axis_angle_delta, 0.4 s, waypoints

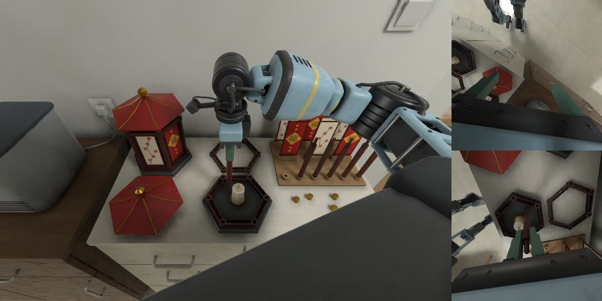R 437 -179 199, 1 0 -100, 92 -38 1, 15. L 270 226 371, 0 0 -100, 0 100 0, 110. Base. Head -23 46. Camera 110 -31 578, 64 -27 -72, -39 -92 0

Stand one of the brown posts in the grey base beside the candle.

right position: -0.6 6.7 -1.0; rotation: 0.63 0.76 0.16 0.6; gripper: 0.7
left position: 0.0 0.0 0.0; rotation: -0.72 -0.70 -0.03 0.3
base: 0.0 0.0 0.0
head: 0.1 0.0
